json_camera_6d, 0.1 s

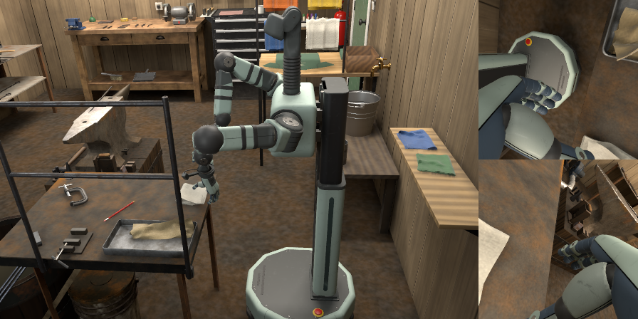R -164 13 1880, 5 88 48, -86 -21 46, 81, tips 12 -10 103, 18 89 104, 4 90 105, -11 90 102. L -145 139 1639, -45 45 77, -73 -68 -4, 70, tips 13 2 104, 18 -80 105, 3 -81 105, -11 -81 102. Base. Camera 1724, -4 -88 -47
{"right": {"position": [-0.164, 0.013, 1.880], "rotation": [-0.502, 0.432, -0.749, -0.864, -0.205, 0.460], "gripper": 0.081, "thumb": [0.012, -0.010, 0.103], "index": [0.018, 0.089, 0.104], "middle": [0.004, 0.090, 0.105], "ring": [-0.011, 0.090, 0.102]}, "left": {"position": [-0.145, 0.139, 1.639], "rotation": [-0.507, 0.582, -0.636, -0.734, -0.678, -0.035], "gripper": 0.070, "thumb": [0.013, 0.002, 0.104], "index": [0.018, -0.080, 0.105], "middle": [0.003, -0.081, 0.105], "ring": [-0.011, -0.081, 0.102]}, "base": [0.000, 0.000, 0.000]}

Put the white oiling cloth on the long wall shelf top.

{"right": {"position": [-0.160, 0.012, 1.880], "rotation": [-0.722, 0.349, -0.597, -0.689, -0.282, 0.668], "gripper": 0.081, "thumb": [0.012, -0.009, 0.103], "index": [0.018, 0.090, 0.104], "middle": [0.003, 0.089, 0.106], "ring": [-0.011, 0.090, 0.102]}, "left": {"position": [-0.145, 0.139, 1.640], "rotation": [-0.514, 0.575, -0.637, -0.734, -0.679, -0.021], "gripper": 0.070, "thumb": [0.013, 0.002, 0.104], "index": [0.018, -0.080, 0.105], "middle": [0.003, -0.081, 0.105], "ring": [-0.010, -0.081, 0.102]}, "base": [0.000, 0.000, 0.000]}
